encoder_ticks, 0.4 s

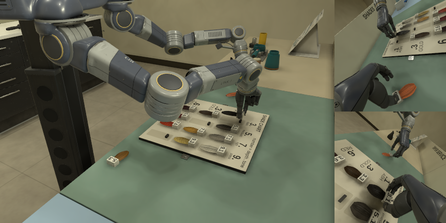R joints 14 72 -80 59 89 -57 -34, 579 35 65, -1 0 -100, 31 95 -1, 27, tips 16 25 124, 24 67 125, 6 67 125, -10 43 56, -22 42 51. L joints 40 65 -49 41 79 -86 -78, 602 318 57, -1 0 -100, -38 93 0, 46, tips 15 -16 124, 24 -78 126, 6 -77 126, -10 -40 66, -21 -39 59. Torso joints 550. Base. Camera 445 -825 524, -14 87 -48, 99 16 -2
2209,2866,1136,2719,3066,1398,1656,27,16,25,124,24,67,125,6,67,125,-10,43,56,-22,42,51,2500,2784,1490,2518,2952,1068,1165,46,15,-16,124,24,-78,126,6,-77,126,-10,-40,66,-21,-39,59,550,0,0,2048

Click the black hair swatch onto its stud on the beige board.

2167,2863,1129,2689,3047,1434,1692,12,17,44,119,23,58,122,6,56,121,-10,43,56,-22,42,51,2501,2789,1496,2448,2949,1096,1118,46,15,-16,124,24,-78,126,6,-78,125,-10,-40,66,-21,-39,59,550,0,0,2048
